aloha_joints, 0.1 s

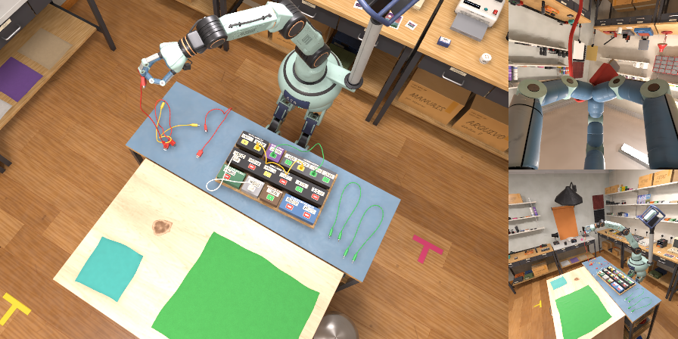R joints 22 18 45 -18 44 -45, 640 -306 617, 75 -56 -37, 66 66 36, 0, tips 0 -8 133, 6 3 130, -6 7 134. Torso joints 255. Base. Camera 1095 351 1626, -34 -18 -92, -52 85 2
[0.389, 0.305, 0.786, -0.315, 0.760, -0.794, 0.00, 0.000, -0.008, 0.133, 0.006, 0.003, 0.130, -0.006, 0.007, 0.134, 0.255, 0.000, 0.000, 0.000]

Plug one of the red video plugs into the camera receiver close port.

[0.389, 0.306, 0.786, -0.315, 0.760, -0.794, 0.00, 0.000, 0.003, 0.124, -0.004, -0.002, 0.122, 0.008, -0.005, 0.120, 0.255, 0.000, 0.000, 0.000]
